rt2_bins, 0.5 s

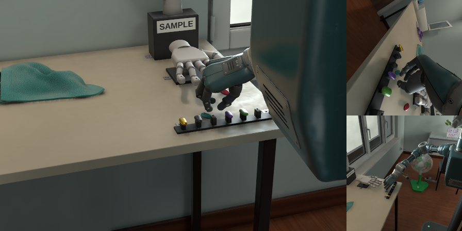R 558 45 26, 50 10 -86, -2 99 11, 7, tips 18 28 124, 21 54 125, 5 46 118, -9 33 67, -20 34 60. Base. Camera -444 301 534, 88 -15 -46, -17 -98 -2

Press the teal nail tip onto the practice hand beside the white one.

0 128 134 127 139 132 128 235 128 128 128 128 128 128 128 128 128 128 128 128 128 128 128 128 128 128
